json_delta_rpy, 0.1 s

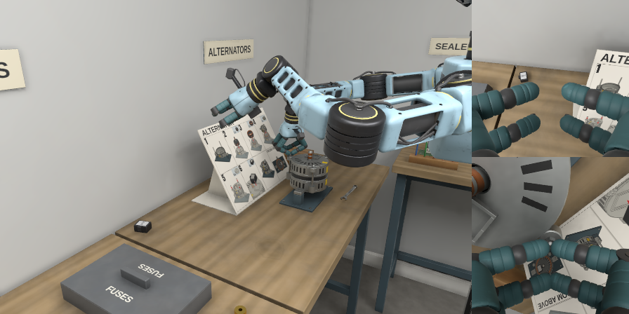R 567 -54 139, 13 -12 -98, 68 73 0, 0, tips 19 -8 109, 19 8 109, -19 5 107, -19 -5 107. L 627 299 331, 79 9 -61, 12 -99 0, 18, tips 19 17 109, 19 -17 109, -19 -18 109, -19 17 108. Base. Camera 82 1064 565, 50 -79 -34, -84 -54 0

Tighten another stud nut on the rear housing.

{"right": {"position": {"x": -0.5, "y": -0.4, "z": 0.0}, "rotation": {"roll": 0.1, "pitch": 0.3, "yaw": -1.7}, "thumb": {"thumb_x": 0.0, "thumb_y": 1.0, "thumb_z": -1.0}, "index": {"index_x": 0.0, "index_y": -1.0, "index_z": -2.0}, "middle": {"middle_x": 0.0, "middle_y": -1.1, "middle_z": -2.0}, "ring": {"ring_x": 0.0, "ring_y": 1.1, "ring_z": -1.0}}, "left": {"grip": 0.16}}
